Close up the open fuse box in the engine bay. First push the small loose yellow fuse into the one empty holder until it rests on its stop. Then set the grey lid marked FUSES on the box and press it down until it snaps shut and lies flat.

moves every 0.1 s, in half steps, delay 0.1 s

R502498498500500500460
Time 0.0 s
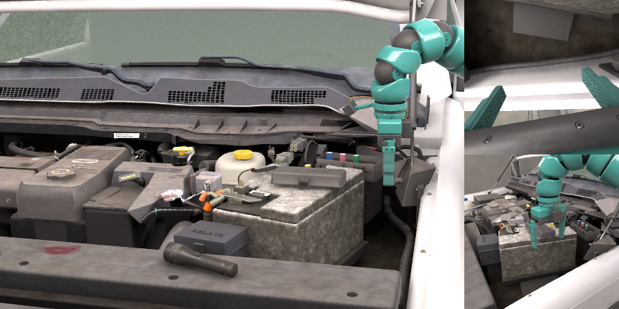C515 R578627641500600500518500598110e629569659

R494496506500502502460
R485492519502506506460
R471488540505512510500
R456482559507516516500
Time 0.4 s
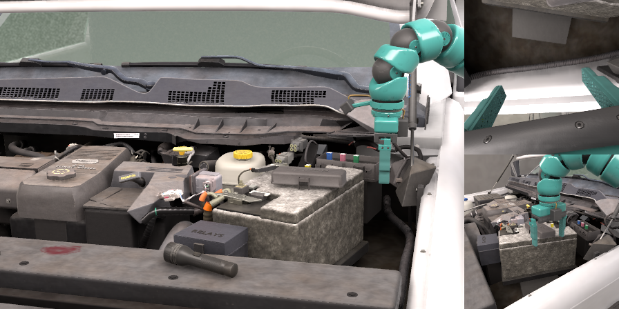C515 R575626646497600501522499598091e629568660

R440478579509522519460
R431476592510526523460
R425474600510528525500
R422472602510528527500
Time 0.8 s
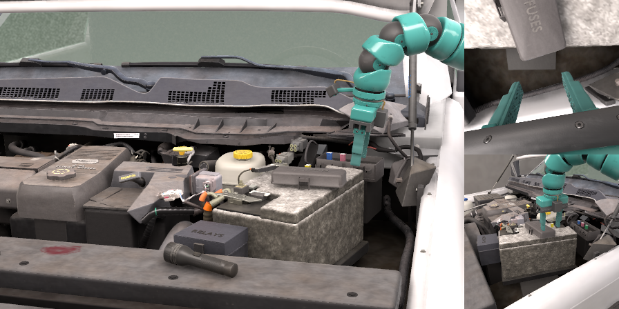C515 R561621665483598509539498592036e626564666

R423474602512528525500
R425478602512528525500
R436498587510524521500
R453526566507516517500
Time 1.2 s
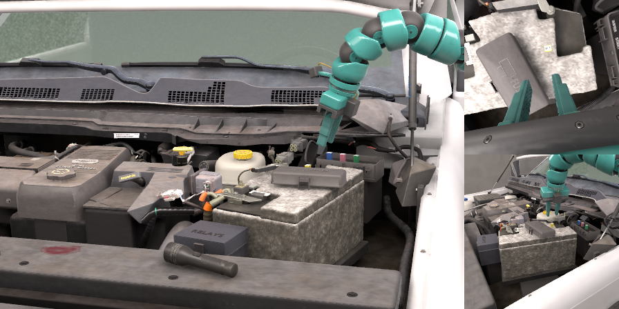C515 R546618686471593520556499583030e620561669

R473542538507510512500
R487538517
R498526502
Re484604499
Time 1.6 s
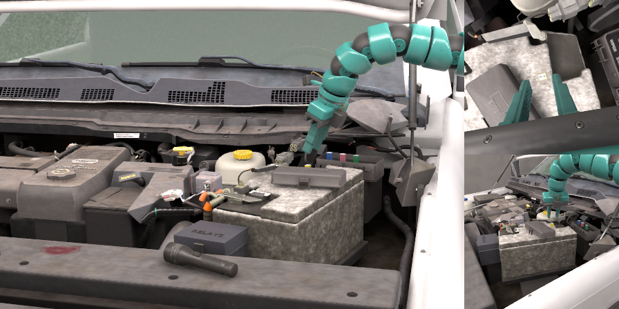C515 R542625691468592524559500580030e618565669

R502500498
hold
R502498496e484598497
hold
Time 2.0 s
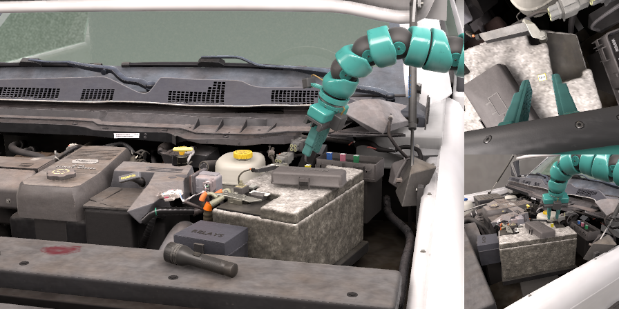C515 R541625691467591524559500581030e618568669

hold
hold
hold
R502510498
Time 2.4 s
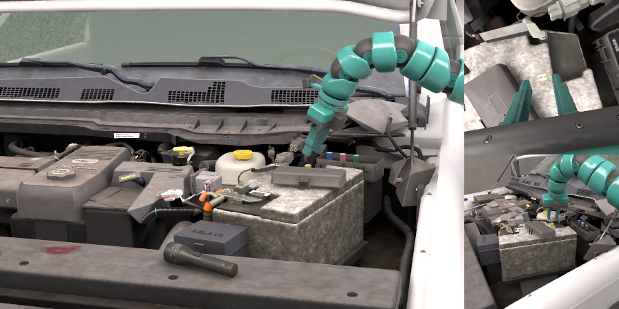C515 R542626691467591524559500580030e617578669

R500524500500498500500
R498536504
R498538504500498500500
R500532502
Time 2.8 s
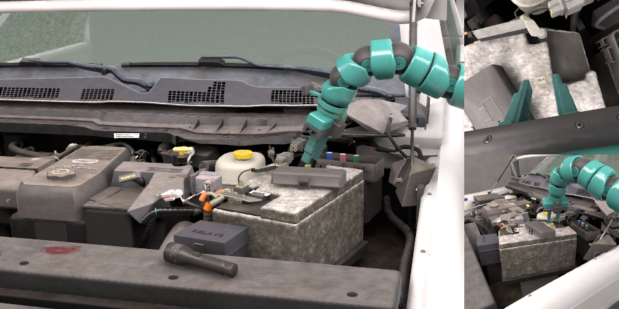C515 R541633692467591524559500581030e616582670

R500520500
R500508500
hold
hold
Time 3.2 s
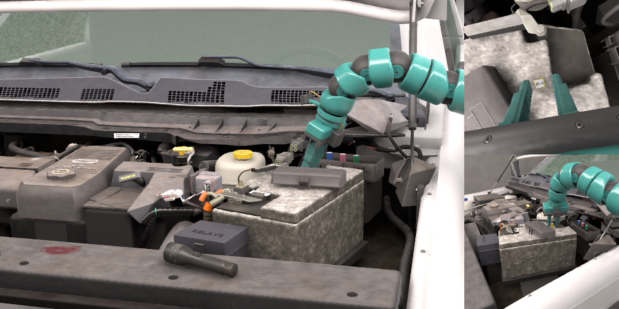C515 R540636693467591524558500581030e616584670

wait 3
R504496496
hold
R504496496
hold
hold
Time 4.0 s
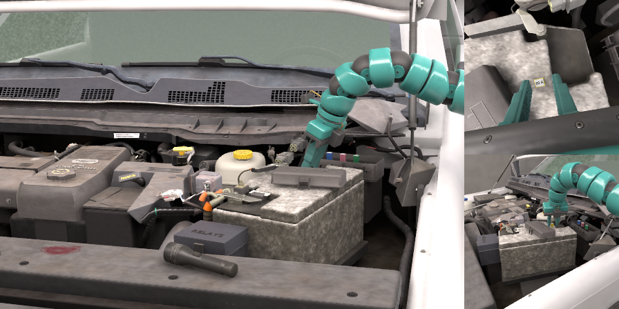C515 R541636693467591524558500581030e617584670

R502496498500498500470
hold
hold
hold
hold
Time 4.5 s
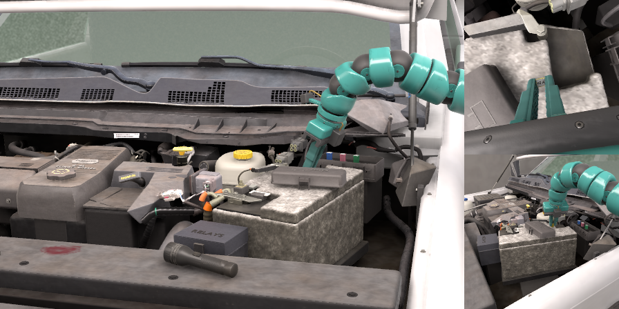C515 R541635693467591523558500582011e617584670

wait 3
R504482498500502500500
R506466500500506500500
R521466508500520500500
R538476519500536500500
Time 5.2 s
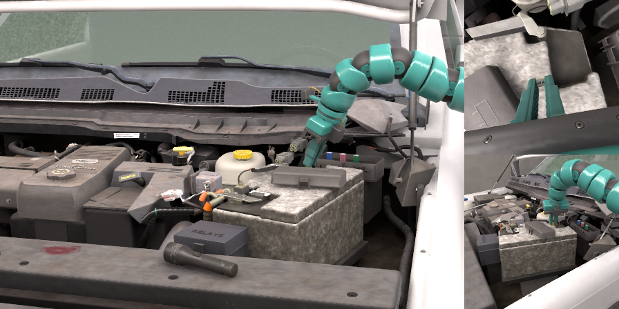C515 R541631693468591524560500580011e617582670

R550488528500550500500
R559498532500558498500
R561500534500562498500
R565500533502564498500
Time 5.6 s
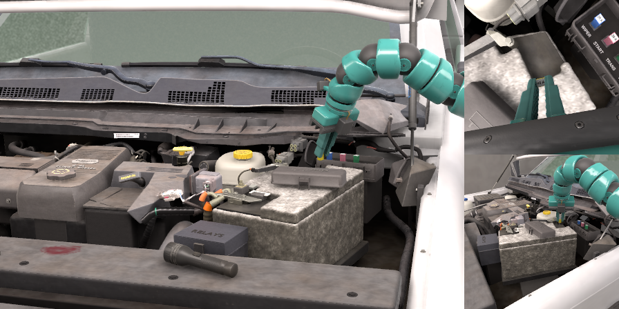C515 R552629699478592534585501553011e618587667

R563498531502564498500e520442531
R565502531500564498500
R577500540500568498500
R573500535498566500500
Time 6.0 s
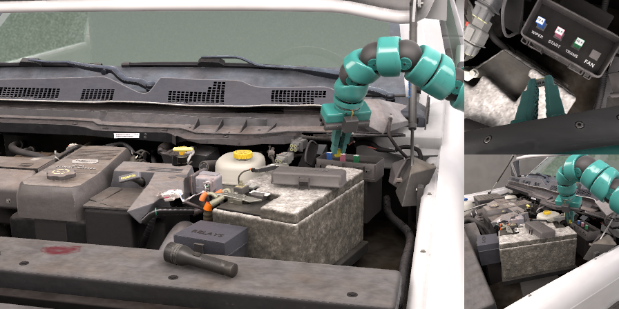C515 R564629707495591540599500511011e621581671

R560500528500562498500
R560500528500560498500
R556504526500552498500
R546512521500542500500
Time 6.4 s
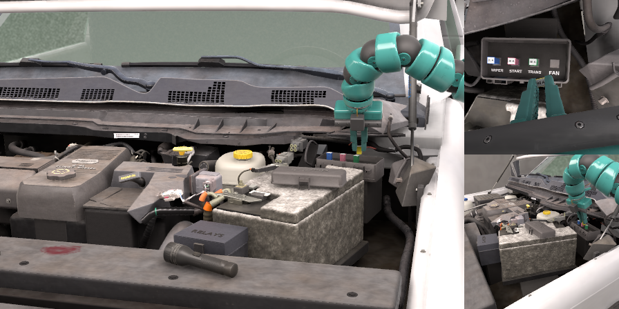C515 R577630713513592538595500468011e622576677

R527520512500524500500
R510524505500510500500e503476512
R504516502e503468508
hold
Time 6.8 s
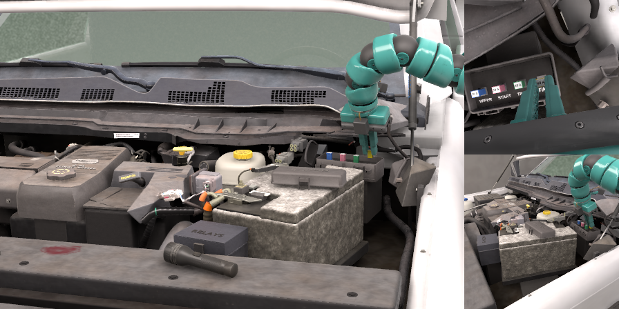C515 R581634716520591535588499453011e622572679

R504498496
hold
hold
R502504498
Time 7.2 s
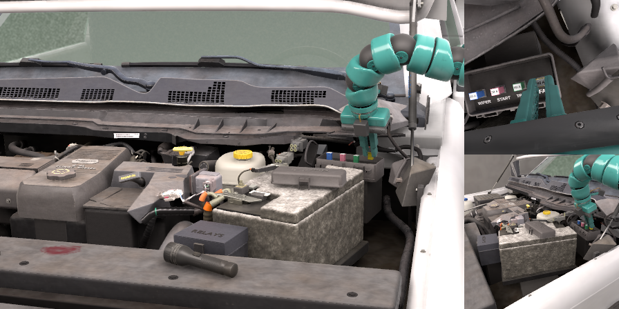C515 R582635716519592535588499453011e623572680

R502510498
R502510498500500502500
R502508498
R502506498
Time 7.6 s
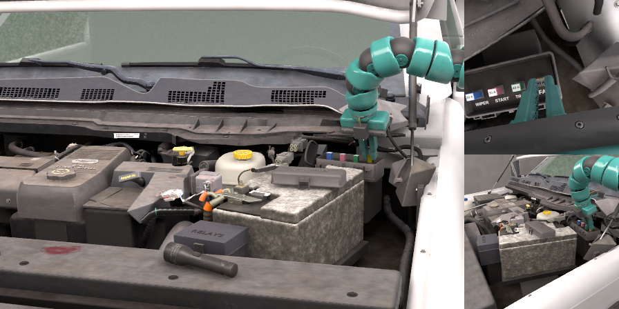C515 R581637716518592535588500453011e623574680

R502508498
R504510500
R504516500
R504524502
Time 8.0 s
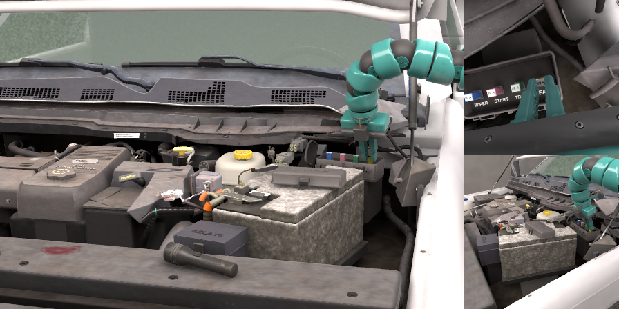C515 R581638716518592536589501453011e623575680

R506530502
R506534504
R506534504
R506532504
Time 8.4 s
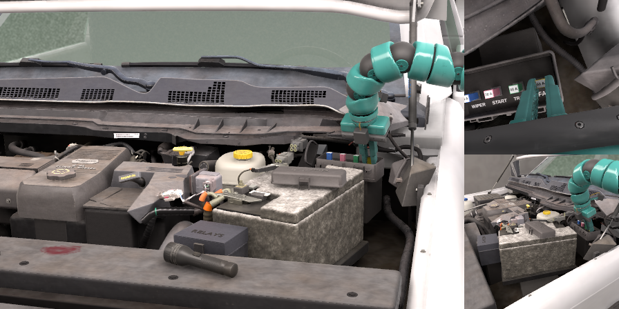C515 R581640717518591537589501454012e622576680

hold
R504528502
hold
hold
R504520500
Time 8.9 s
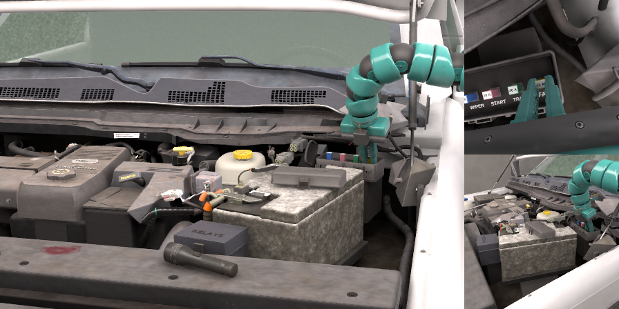C515 R581640717518591536589501454011e622576680

R504512498
R502504498
R502498496
R502496496
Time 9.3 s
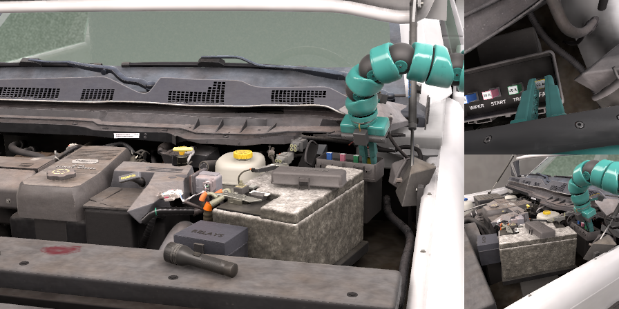C515 R581640717519592536588500453011e622576680

hold
hold
hold
hold
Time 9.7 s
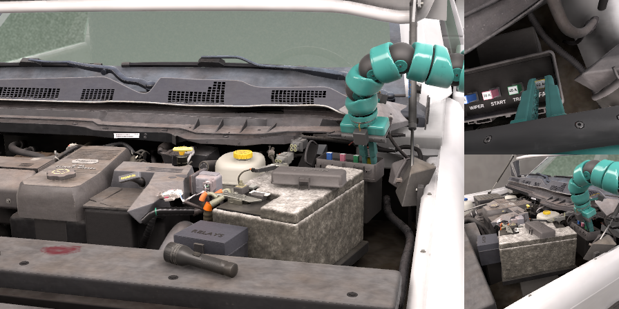C515 R581640717519592535588500453011e623576680

R502494494
hold
hold
R502496494500500500510
R502496494500500500508
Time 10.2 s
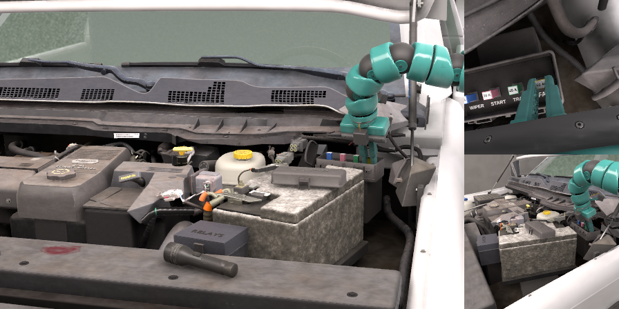C515 R581640717519592535589500453011e623576680

hold
hold
R500486494
R497472490
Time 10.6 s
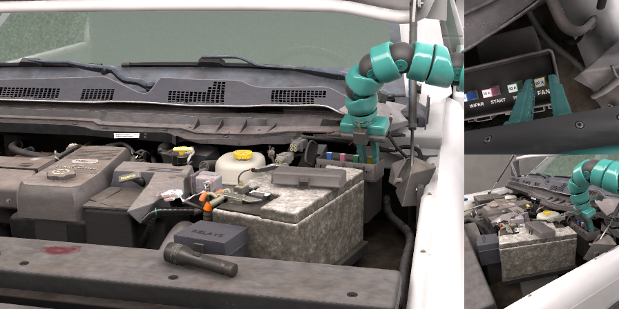C515 R581639716519592535589500454019e622575679

R495458482
R494454476
R494464478
R495476482
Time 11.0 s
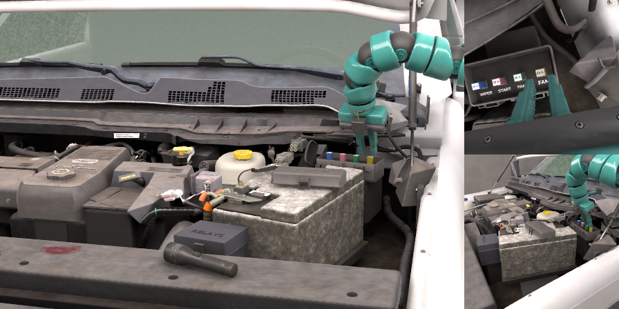C515 R579631712519592535589500454019e621570677

R497488488
hold
hold
hold
hold
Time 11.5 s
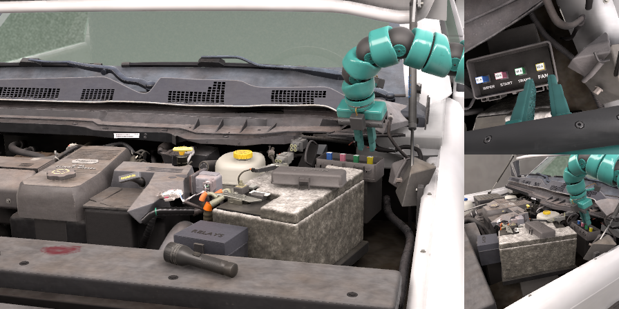C515 R579629711519592535589500453019e620569675

R504498498
R504500500
hold
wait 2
R499496492498492500540
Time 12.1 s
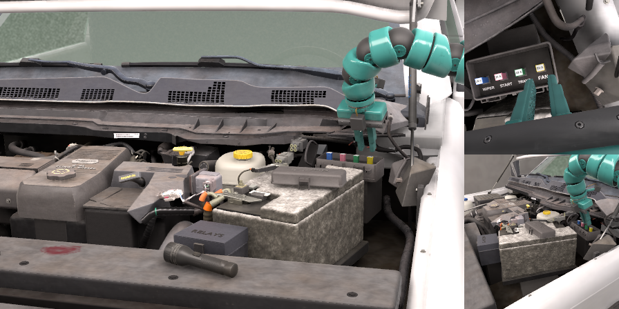C515 R579630711519592535589500453019e620569676

R495494484496480500540
R490492477494466500540
R483490467492454501540
R479486461488446499540
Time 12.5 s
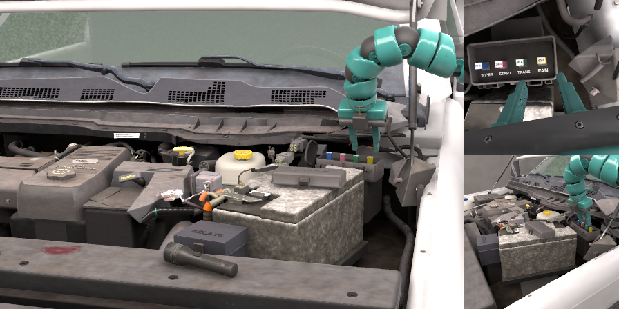C515 R576629707511593535597498474060e624570676

R477484458486440499540
R475486456486436499500
R475486456486434499500
R476484454486434499500
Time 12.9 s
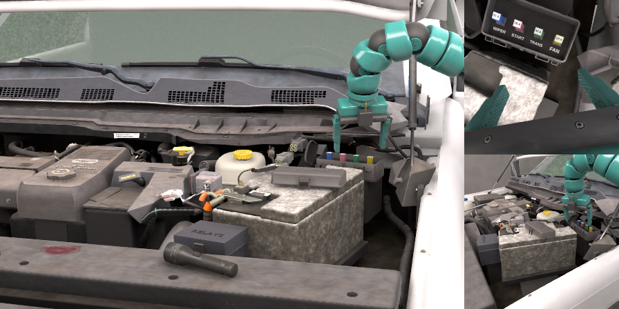C515 R571626699498596527598497520100e627570676

R476484452486436499500
R478486452486436499500
R478486452486436501500
R478484452486434501500
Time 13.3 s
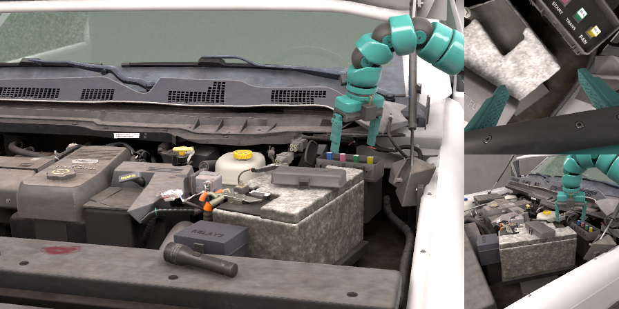C515 R565623689488598514578501562100e627570677

R478484452486436499500
R476486448488438499500
R473492440488440499500
R471502430490450501500
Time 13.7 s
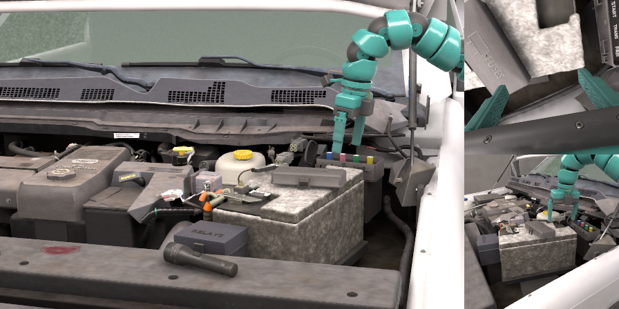C515 R560621679486599498543508590100e623567677

R468512426492464501500
R473514440496482500500e467504462
R483510459500494500500e476518470
R494508478e487522483
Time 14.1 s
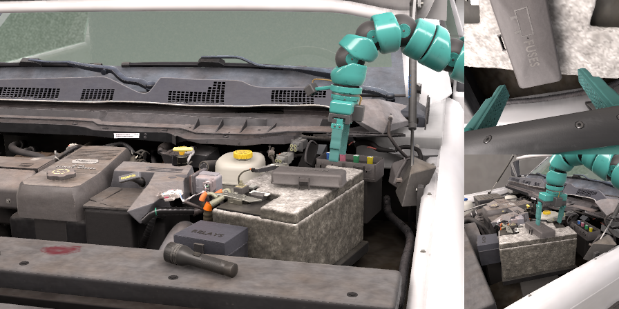C515 R554624667487599492527511596100e617568670

hold
hold
hold
R502500498
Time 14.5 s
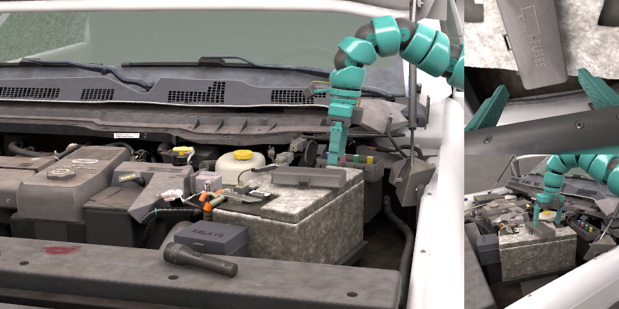C515 R554624666487599493527511596100e616569669

hold
hold
R504510496
R502524496
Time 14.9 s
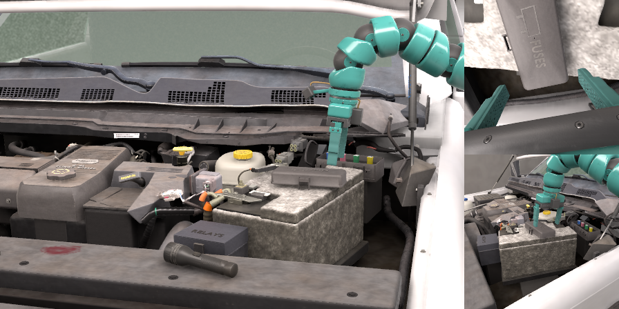C515 R553625666487599493527511596100e616570669

R502536496
R500538498
R500532498
R500520496
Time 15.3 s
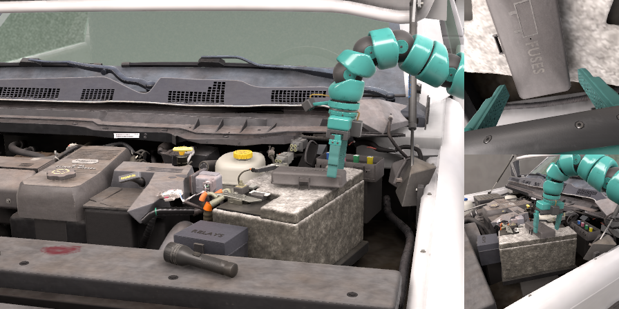C515 R553633666488599493528511596100e616576669

R502510496
hold
hold
hold
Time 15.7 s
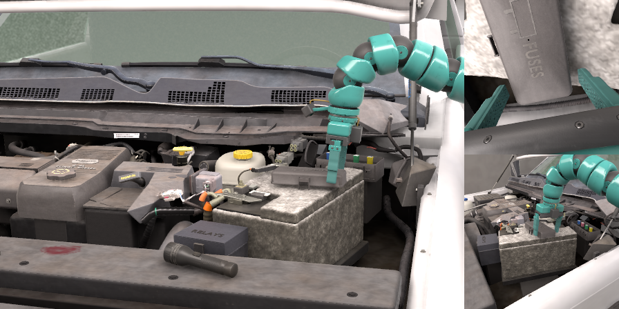C515 R553634666487599493528511596100e616577669

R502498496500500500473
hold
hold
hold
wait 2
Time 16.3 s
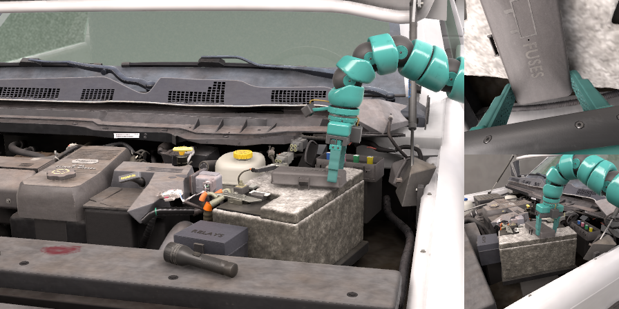C515 R553634666487599492527511596077e616577669

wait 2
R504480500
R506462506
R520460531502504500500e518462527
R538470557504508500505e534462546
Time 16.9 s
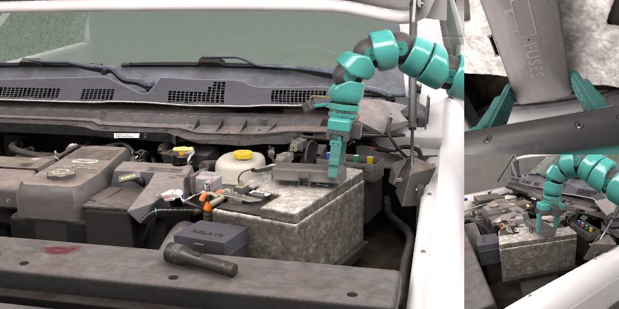C515 R554630667487599493528511596078e618573671

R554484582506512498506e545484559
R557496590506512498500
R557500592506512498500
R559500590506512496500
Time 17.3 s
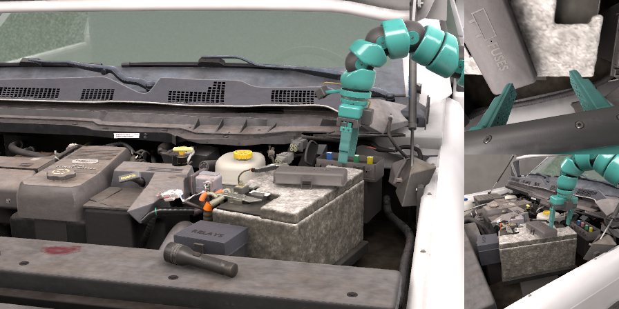C515 R564627685487599498535507593078e627573683

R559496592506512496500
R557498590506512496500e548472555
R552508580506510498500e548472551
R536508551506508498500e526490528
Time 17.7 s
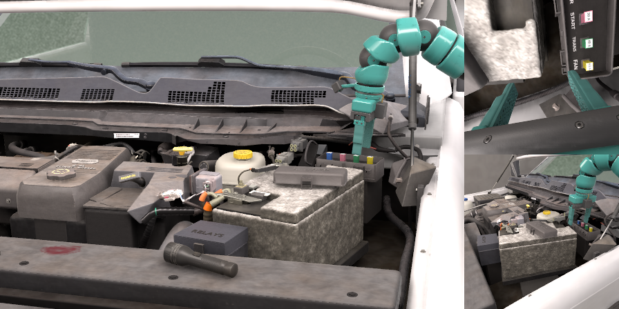C515 R576628704490599503544502590074e637571694

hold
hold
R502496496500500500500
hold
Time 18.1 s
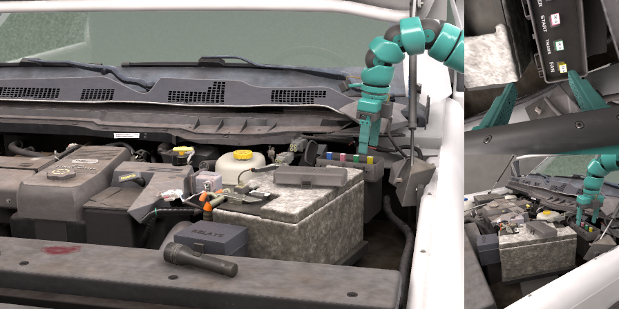C515 R578629708491599504545500589074e638572695

R502496494500500500527
R493492483500496502500
R481486465498492504500
R468478444497488508500
